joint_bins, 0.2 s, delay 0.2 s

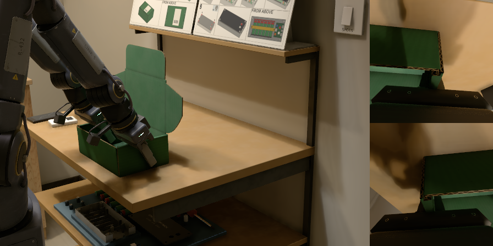R joints -55 37 -44 123 -16 7 32, 458 -106 804, 48 1 -88, -2 100 1, 13. L joints -64 44 -56 123 41 9 -20, 457 113 806, 48 1 -88, -2 100 0, 10. Torso joints 394. Base. Camera -160 -1176 1287, 54 79 -30, 82 -57 -3

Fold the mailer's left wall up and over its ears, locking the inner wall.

128 128 128 128 128 128 128 30 128 128 128 128 128 128 128 29 128 128 128 128
